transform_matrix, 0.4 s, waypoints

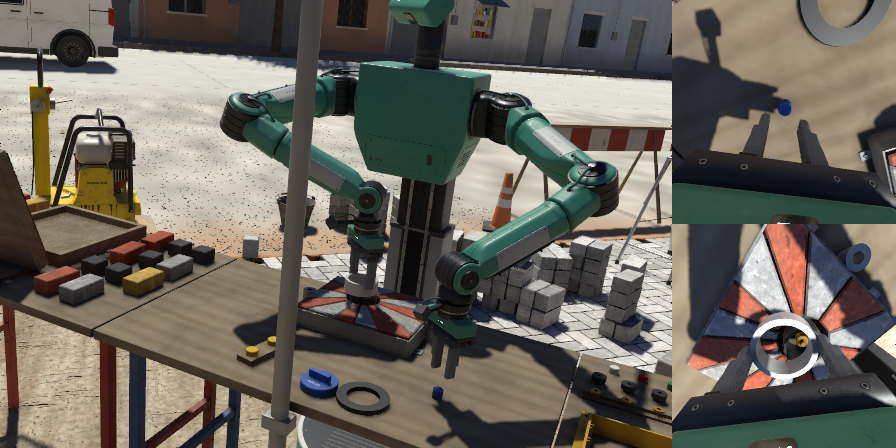R 415 24 120, 1 1 -100, -66 -75 -1, 83. L 644 316 72, 1 0 -100, -58 -81 0, 36. Base. Camera 1891 610 748, -87 -39 -30, -44 89 9
right matrix: 0.754 -0.657 0.007 0.415 -0.657 -0.753 0.007 0.024 0.000 -0.010 -1.000 0.120; gripper: 0.083
left matrix: 0.812 -0.584 0.006 0.644 -0.584 -0.812 -0.001 0.316 0.006 -0.003 -1.000 0.072; gripper: 0.036
base: 0.000 0.000 0.000

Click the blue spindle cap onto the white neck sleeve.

right matrix: 0.754 -0.657 0.002 0.378 -0.657 -0.754 0.005 0.020 -0.002 -0.005 -1.000 0.116; gripper: 0.077
left matrix: 0.812 -0.584 0.006 0.644 -0.584 -0.812 -0.001 0.317 0.006 -0.003 -1.000 0.072
